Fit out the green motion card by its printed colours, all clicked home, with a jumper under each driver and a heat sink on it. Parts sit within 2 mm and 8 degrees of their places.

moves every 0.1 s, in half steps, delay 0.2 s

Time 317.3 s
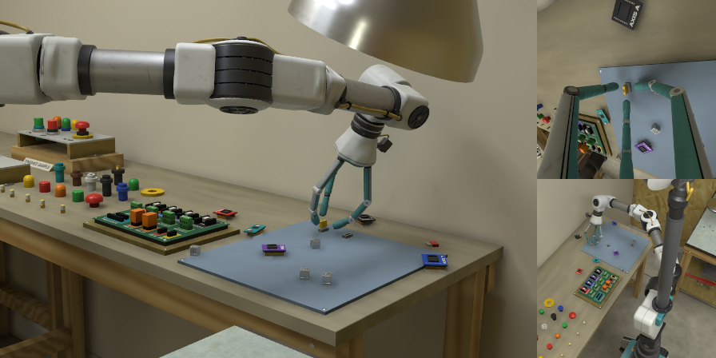C513 R532597594475595520527527408035t500476699i520512699m479512700e490516513

R488478508484440466500e497462520
R489484506485454476500e499480522
R492486503488472485500e497484516
R494492500493484492500e500498511
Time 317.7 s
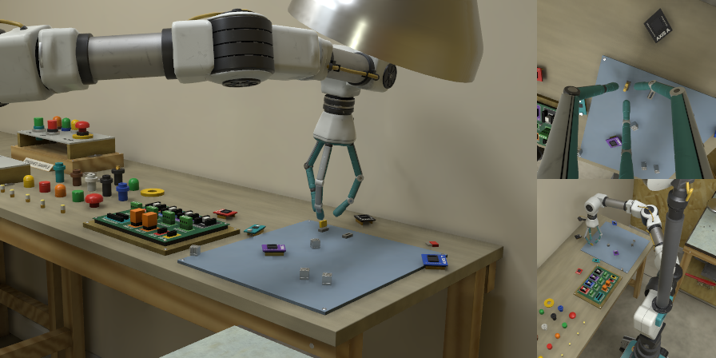C513 R532593594495600504567506426035t500476699i520512699m479512700e489508515

Re500504506
hold
hold
hold
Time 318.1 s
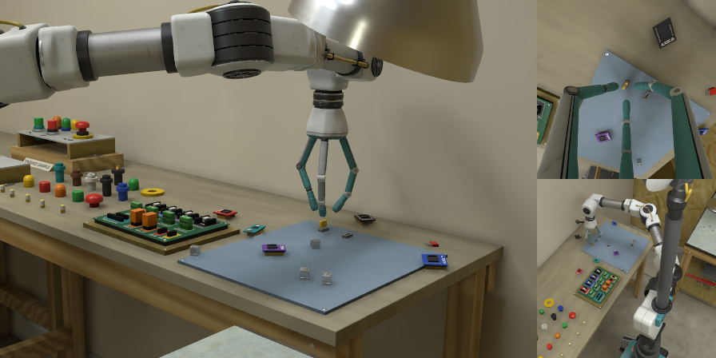C513 R532593594500600500575500433035t500476699i520512699m479512700e489508516

hold
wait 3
R498496501
hold
hold
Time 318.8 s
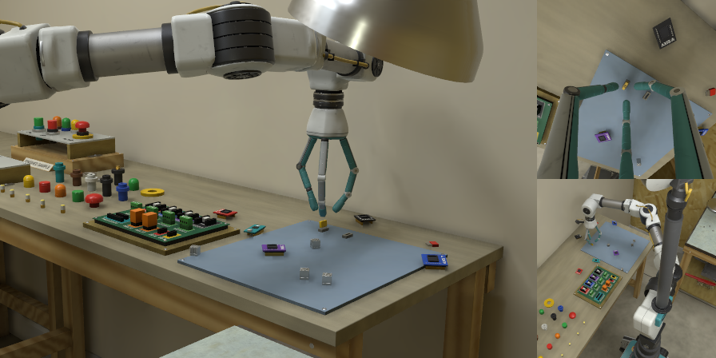C513 R532592594500600500574500433035t500476699i520512699m479512700e489508516

R497498499
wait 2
R497502499t500505500i496498500m504498499
R497506499t500504499i495497499m506496498
R498516501t500501500i499500500m502499500
R498524501t500502500i498499500m502499500
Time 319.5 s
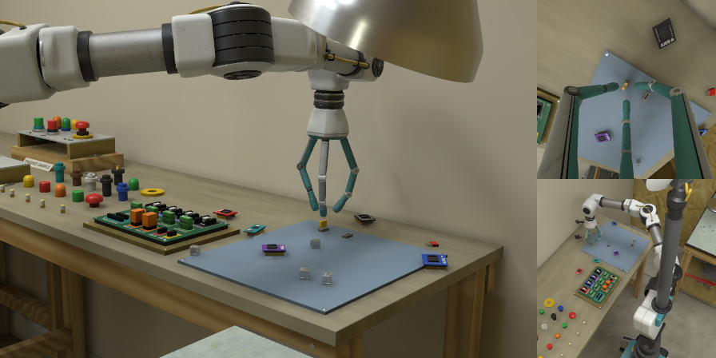C513 R532593594500600500574500433030t500479699i518511699m481511699e489508516

R496528501t500507499i492496498m508496498
R497524499t500501500i498499500m502499500
R497514499i502501501m498501501
R497506499
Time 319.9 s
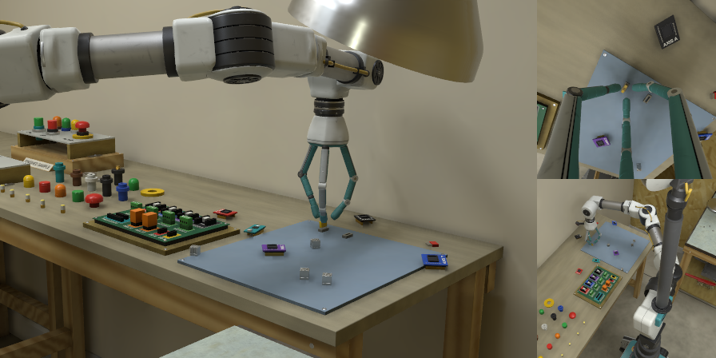C513 R532598594500600500574500433017t500484699i512507698m488507698e490510517

hold
R496498499m499501500
hold
hold
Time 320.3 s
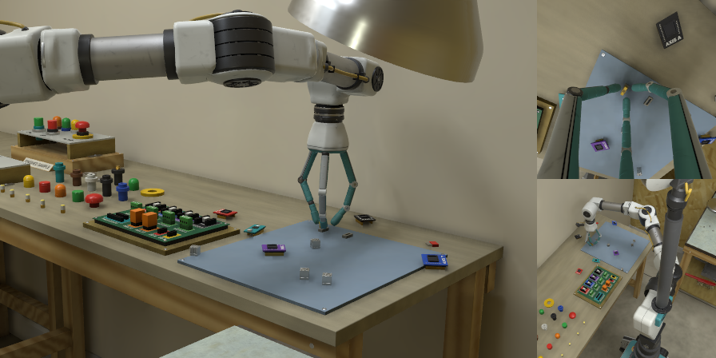C513 R532599594500600500574500433025t500481699i516509699m484510699e490511517

hold
Rt500504500i496498500m504497500
hold
Rt500504500i496497500m504498500
Rt500504500i496497500m504498500
Rt500504500i496498500m504498500
Rt500504500i496498500m504498500
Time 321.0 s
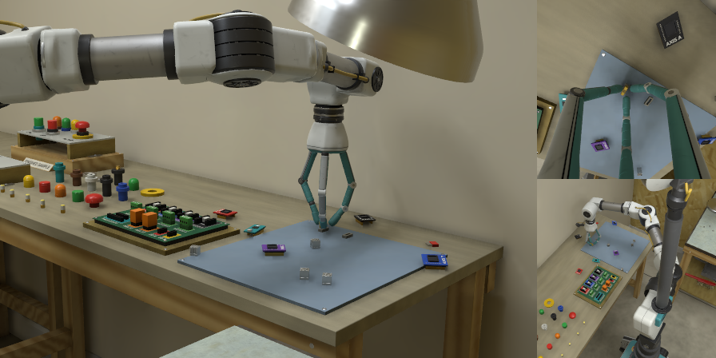C513 R532599594500600500574500433015t500486699i512507699m488507699e490511517

Rt500504500i496498500m504497500
Rt500499500i496497500m500499500
Rt500504498i495496497m505496497
Rt500510496i490493495m511493495
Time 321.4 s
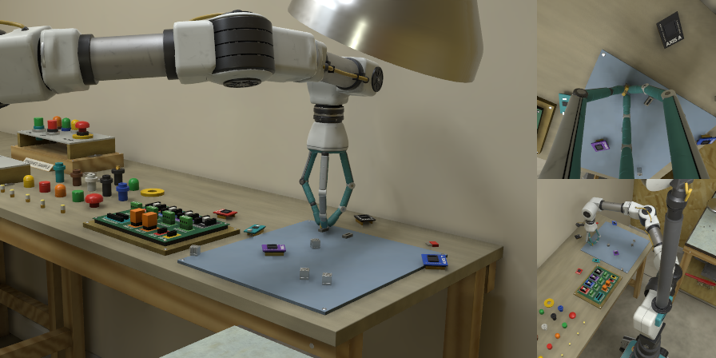C513 R532599594500600500574500433007t500489700i508505700m492506700e490511517

Rt500516494i486491493m516491493
Rt500514495i486491493
Ri486490493m513491494
Rm513490494
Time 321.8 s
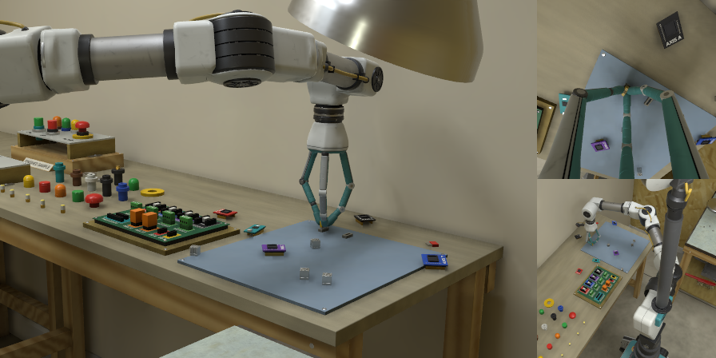C513 R532599594500600500574500433002t500490698i505504698m496504698e490511517

hold
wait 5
R497494499
R497492499
R498484501
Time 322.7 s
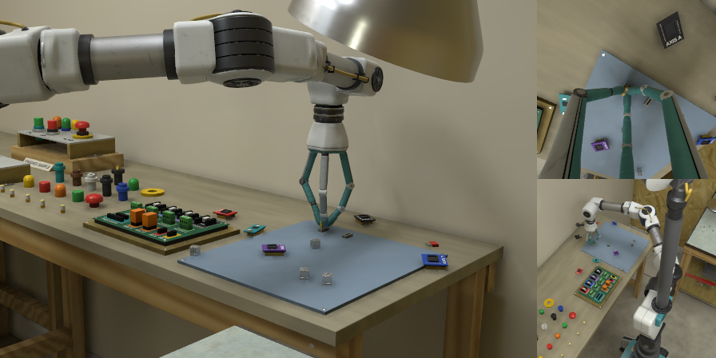C513 R532599594500600500574500433002t500490698i505504698m496504698e490511517

R496474501
R496464501
R496464499
R497468499
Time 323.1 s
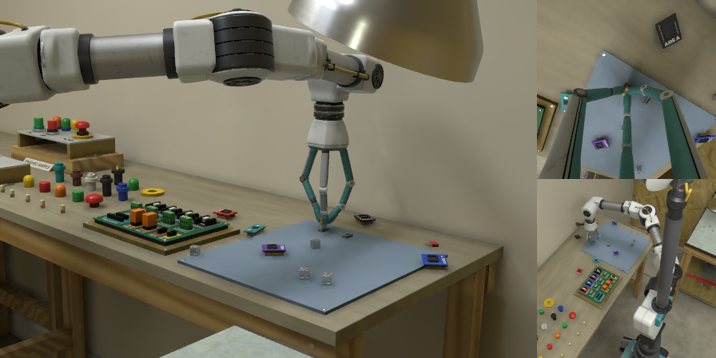C513 R532597595500600500574500433002t500490698i505504698m496504698e490509516

R497478499
hold
hold
hold
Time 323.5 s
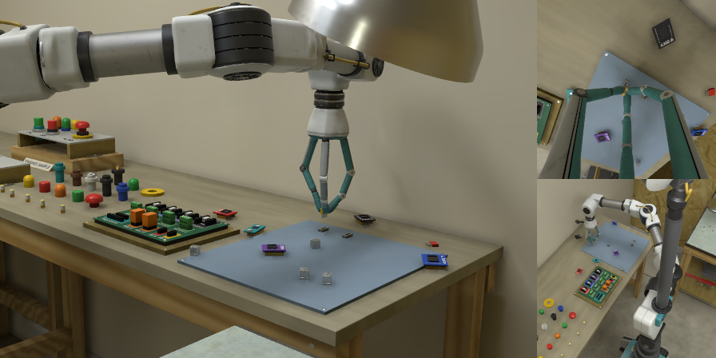C513 R532592594500600500574500433002t500490698i505504698m496504698e489508516

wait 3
R490496497
R478496493501500502500
R452496483501500504500
R420496471501500508500e498498448
R386496460502500512500e496498427
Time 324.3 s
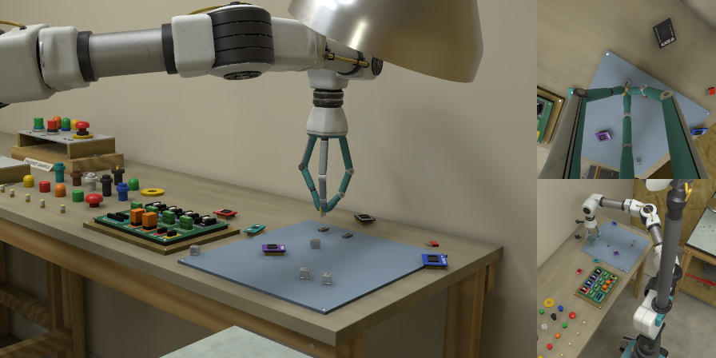C513 R530592594499600500574500433002t500490698i505504698m496504698e489508513

R362496451503500516500e493504413
R347498446504498518500e489510408
R342500443503498520500e488514417
R343498445503498520500
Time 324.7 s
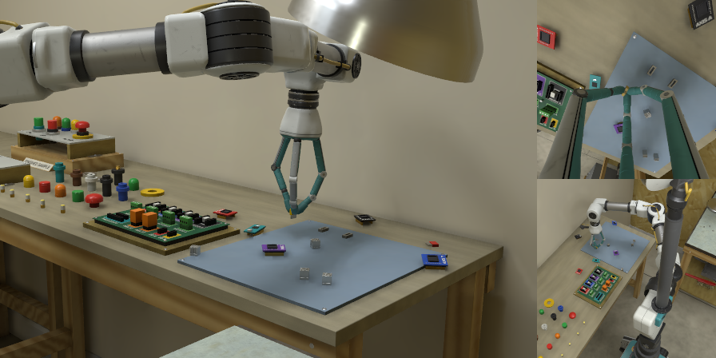C513 R510592587493600502574507433002t500490698i505504698m496504698e488508499

R343498445503500520500
R350498447502500518500t500512496i486489493m512489494
R360498452502500516500
R384498460503498514500
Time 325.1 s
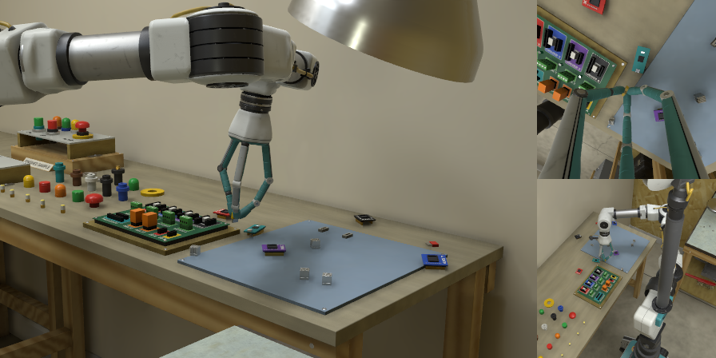C513 R481592577482598504574516434002t500490698i505504698m496504698e485511485

R411500470502498512500i486491494m513491494
R444500480501500508500
R469502490
R486504496
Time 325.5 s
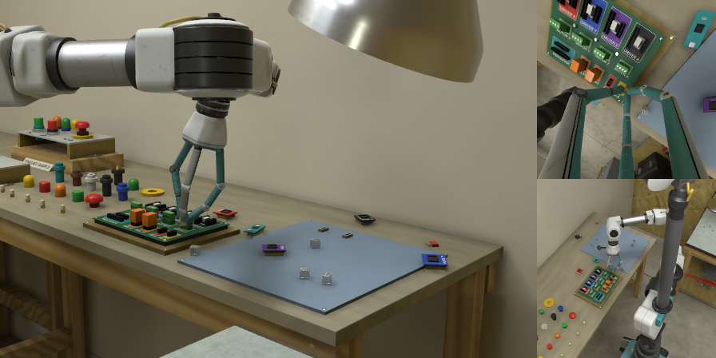C513 R461592571475597506573523435002t500490699i504504698m495504698e483513478

R494506500e499498498
Re499496496
hold
hold
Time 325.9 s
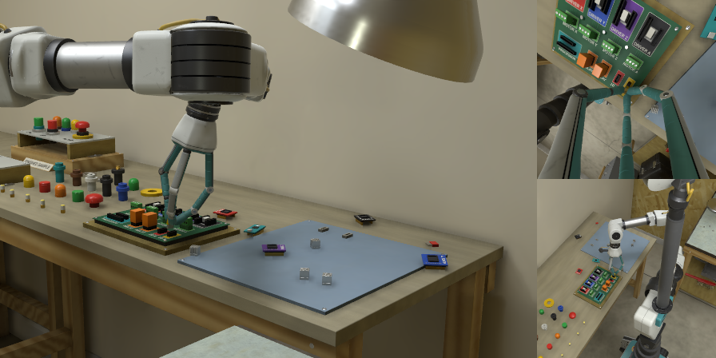C513 R459593570473596506572524435002t500490699i504504698m495504698e483513478

hold
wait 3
R498500501
R499502503
R499504503
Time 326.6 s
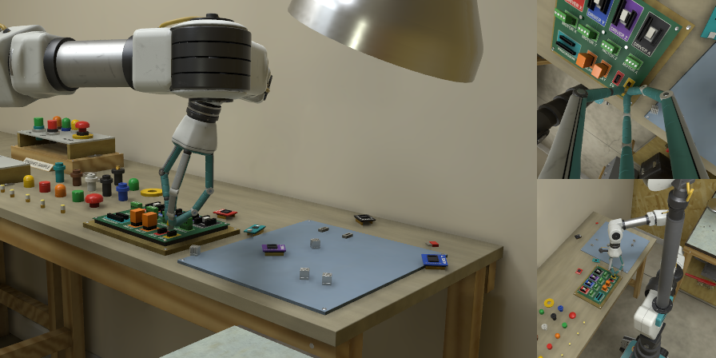C513 R459593570473596506572524435002t500490699i504504698m495504698e483513478

R499504503
R498502501
hold
hold
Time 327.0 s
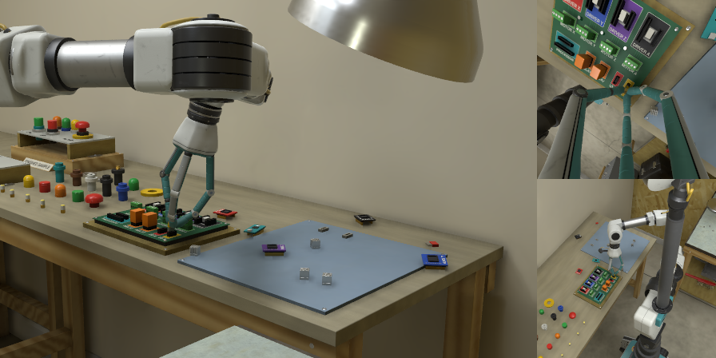C513 R459594570473596506572524435002t500490699i504504698m495504698e483513478

R498498501499500498500
R498498501497500492500
R496498501498500488500
R494496502497502484500t500513495i487491493
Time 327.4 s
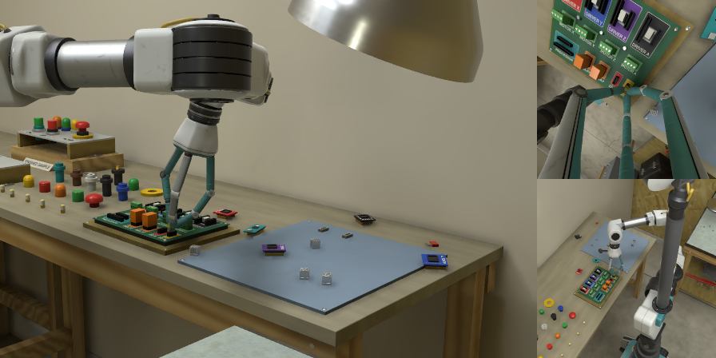C513 R460594570475597505572523435001t500490699i504504698m496504698e483513479

R492496503497502480500
R491496503495502474500
R488498502494502472500
R488498502493500475500
